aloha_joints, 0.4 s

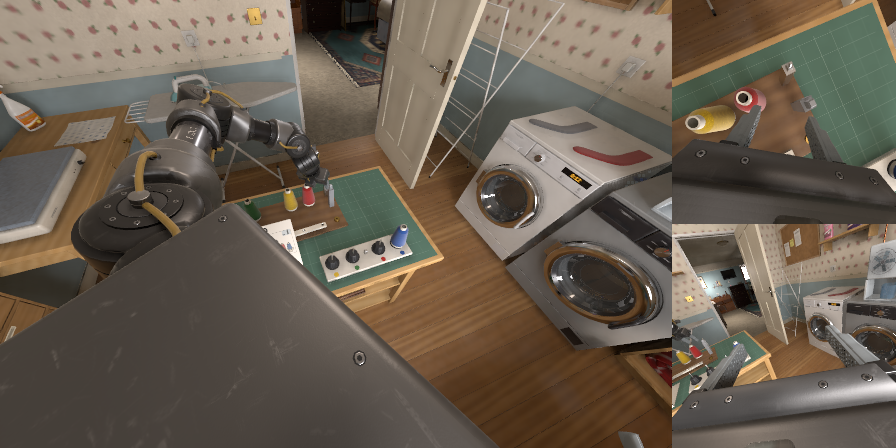R joints -36 26 40 136 -41 7 -133, 371 -360 1168, 88 47 -7, 47 -88 0, 110. L joints 76 64 -109 85 -39 -22 -47, 547 558 964, 39 18 -91, 42 -91 0, 62. Torso joints 926. Base. Head 43 54. Camera 104 50 1612, 43 40 -81, 68 -73 0
[1.320, 1.109, -1.909, 1.491, -0.684, -0.380, -0.828, 0.57, -0.625, 0.459, 0.695, 2.370, -0.712, 0.115, -2.315, 1.00, 0.926, 0.000, 0.000, 0.000, 0.748, 0.945]

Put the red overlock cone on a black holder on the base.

[1.307, 1.146, -1.951, 1.350, -0.617, -0.278, -0.846, 0.57, -0.625, 0.460, 0.696, 2.371, -0.712, 0.114, -2.313, 1.00, 0.925, 0.000, 0.000, 0.000, 0.746, 0.945]
